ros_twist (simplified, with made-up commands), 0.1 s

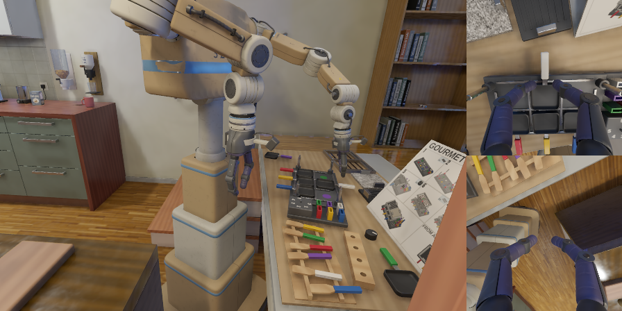R 330 -295 228, 0 0 -100, 7 -100 0, 23, tips 0 -20 146, 0 20 146. L 480 252 112, 16 5 -99, 32 -95 1, 26, tips 0 22 146, 0 -21 147. Base. Camera 611 -760 515, -51 78 -35, 83 55 3

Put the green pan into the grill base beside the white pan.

right_twist: {linear: {x: 0.000, y: 0.000, z: 0.000}, angular: {x: 0.00, y: 0.00, z: 0.00}}
right_gripper: {position: 0.023}
right_thumb: {thumb_x: 0.000, thumb_y: 0.000, thumb_z: 0.000}
right_index: {index_x: 0.000, index_y: 0.000, index_z: 0.000}
left_twist: {linear: {x: 0.000, y: 0.000, z: 0.000}, angular: {x: 0.00, y: 0.00, z: 0.00}}
left_gripper: {position: 0.026}
left_thumb: {thumb_x: 0.000, thumb_y: 0.000, thumb_z: 0.000}
left_index: {index_x: 0.000, index_y: 0.000, index_z: 0.000}
cmd_vel: {linear: {x: 0.000, y: 0.000}, angular: {z: 0.00}}
